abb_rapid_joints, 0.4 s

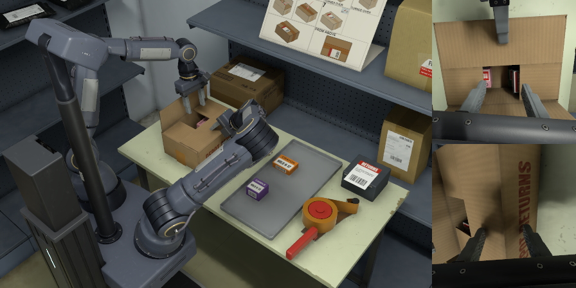R joints 19 42 38 95 -4 48 10, 486 -28 94, -3 66 -75, 5 -75 -66, 60. L joints -26 30 -7 84 -10 72 106, 485 81 176, 0 -11 -99, -99 12 -1, 56. Torso joints 361. Base. Camera -490 -941 1218, 54 52 -66, 66 -75 -5
T_ROB_R: MoveAbsJ [19.1,42.0,37.7,95.0,-3.8,47.5,9.8], vmax, fine, tool0;
T_ROB_R: g_MoveTo 60.1;
T_ROB_L: MoveAbsJ [-25.5,29.7,-6.6,83.6,-9.9,71.8,106.4], vmax, fine, tool0;
T_ROB_L: g_MoveTo 55.8;
Set_torso [360.8];
Set_base [0.0,0.0,0.0];

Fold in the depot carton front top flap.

T_ROB_R: MoveAbsJ [18.5,42.1,37.2,95.2,-4.3,47.3,10.2], vmax, fine, tool0;
T_ROB_R: g_MoveTo 59.8;
T_ROB_L: MoveAbsJ [-27.5,21.5,-1.8,85.0,-22.0,81.0,76.6], vmax, fine, tool0;
Set_base [-0.1,0.1,0.0];
